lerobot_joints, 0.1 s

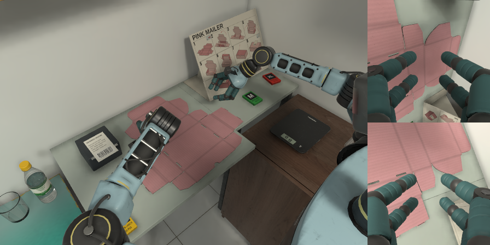R joints 49 68 -47 84 100 -57 22, 593 -358 990, 50 45 -74, 85 -41 33, 30, tips 19 -23 131, 19 23 131, -19 23 131, -19 -23 131. L joints 84 16 -90 84 54 -65 -110, 609 -35 999, 57 -20 -79, 81 -3 59, 30, tips 19 23 131, 19 -23 131, -19 -23 131, -19 23 131. Torso joints 728. Base. Camera 135 288 1639, 49 -49 -72, -72 -70 -1
{"right_j1.pos": 48.7, "right_j2.pos": 67.7, "right_j3.pos": -46.7, "right_j4.pos": 83.8, "right_j5.pos": 99.8, "right_j6.pos": -57.4, "right_j7.pos": 22.1, "right_grip.pos": 27, "right_thumb_x.pos": 18.6, "right_thumb_y.pos": -23.1, "right_thumb_z.pos": 131.3, "right_index_x.pos": 18.6, "right_index_y.pos": 23.2, "right_index_z.pos": 131.4, "right_middle_x.pos": -18.6, "right_middle_y.pos": 23.2, "right_middle_z.pos": 131.4, "right_ring_x.pos": -18.6, "right_ring_y.pos": -23.3, "right_ring_z.pos": 131.4, "left_j1.pos": 84.1, "left_j2.pos": 15.7, "left_j3.pos": -89.9, "left_j4.pos": 83.9, "left_j5.pos": 53.8, "left_j6.pos": -64.5, "left_j7.pos": -109.8, "left_grip.pos": 27, "left_thumb_x.pos": 18.6, "left_thumb_y.pos": 23.2, "left_thumb_z.pos": 131.1, "left_index_x.pos": 18.6, "left_index_y.pos": -23.5, "left_index_z.pos": 131.3, "left_middle_x.pos": -18.6, "left_middle_y.pos": -23.5, "left_middle_z.pos": 131.3, "left_ring_x.pos": -18.6, "left_ring_y.pos": 22.9, "left_ring_z.pos": 131.3, "t1.pos": 728.3, "forward.pos": 0.0, "left.pos": 0.0, "turn_left.pos": 0.0}

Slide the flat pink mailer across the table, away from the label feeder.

{"right_j1.pos": 48.7, "right_j2.pos": 67.7, "right_j3.pos": -46.7, "right_j4.pos": 83.8, "right_j5.pos": 99.9, "right_j6.pos": -57.4, "right_j7.pos": 22.0, "right_grip.pos": 27, "right_thumb_x.pos": 18.6, "right_thumb_y.pos": -23.1, "right_thumb_z.pos": 131.3, "right_index_x.pos": 18.6, "right_index_y.pos": 23.3, "right_index_z.pos": 131.4, "right_middle_x.pos": -18.6, "right_middle_y.pos": 23.3, "right_middle_z.pos": 131.4, "right_ring_x.pos": -18.6, "right_ring_y.pos": -23.3, "right_ring_z.pos": 131.4, "left_j1.pos": 83.3, "left_j2.pos": 15.0, "left_j3.pos": -89.3, "left_j4.pos": 82.8, "left_j5.pos": 55.9, "left_j6.pos": -66.7, "left_j7.pos": -111.4, "left_grip.pos": 27, "left_thumb_x.pos": 18.6, "left_thumb_y.pos": 23.3, "left_thumb_z.pos": 131.1, "left_index_x.pos": 18.6, "left_index_y.pos": -23.4, "left_index_z.pos": 131.3, "left_middle_x.pos": -18.6, "left_middle_y.pos": -23.5, "left_middle_z.pos": 131.3, "left_ring_x.pos": -18.6, "left_ring_y.pos": 23.5, "left_ring_z.pos": 131.3, "t1.pos": 728.1, "forward.pos": 0.1, "left.pos": -0.2, "turn_left.pos": 0.0}
